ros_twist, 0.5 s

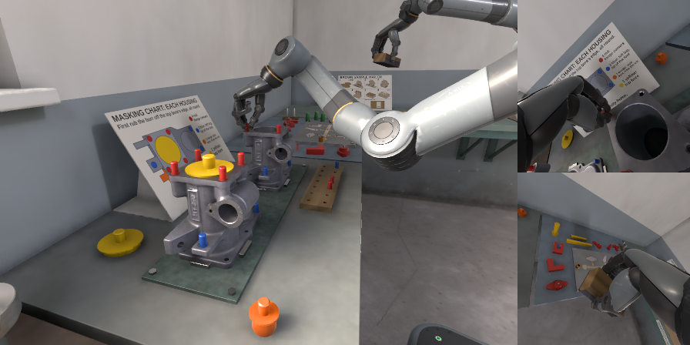R 517 -360 379, 0 -1 -100, 94 -34 0, 42, tips 16 15 124, 26 73 125, 6 73 124, -15 73 121. L 722 200 205, 9 5 -99, -94 -31 -10, 1, tips 17 -40 123, 24 -58 125, 6 -56 124, -14 -42 56. Base. Camera 198 835 367, 57 -74 -36, -80 -61 -2

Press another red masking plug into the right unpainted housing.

right_twist: {linear: {x: -0.001, y: 0.000, z: 0.001}, angular: {x: 0.00, y: 0.00, z: 0.00}}
right_gripper: {position: 0.027}
right_thumb: {thumb_x: 0.000, thumb_y: 0.000, thumb_z: 0.000}
right_index: {index_x: 0.000, index_y: 0.000, index_z: 0.000}
right_middle: {middle_x: 0.000, middle_y: 0.000, middle_z: 0.000}
right_ring: {ring_x: 0.000, ring_y: 0.000, ring_z: 0.000}
left_twist: {linear: {x: 0.000, y: 0.002, z: 0.019}, angular: {x: 0.00, y: 0.00, z: 0.00}}
left_gripper: {position: 0.000}
left_thumb: {thumb_x: 0.001, thumb_y: 0.001, thumb_z: 0.000}
left_index: {index_x: 0.000, index_y: -0.002, index_z: 0.000}
left_middle: {middle_x: 0.000, middle_y: 0.000, middle_z: 0.000}
left_ring: {ring_x: 0.000, ring_y: 0.000, ring_z: 0.000}
cmd_vel: {linear: {x: 0.000, y: 0.000}, angular: {z: 0.000}}
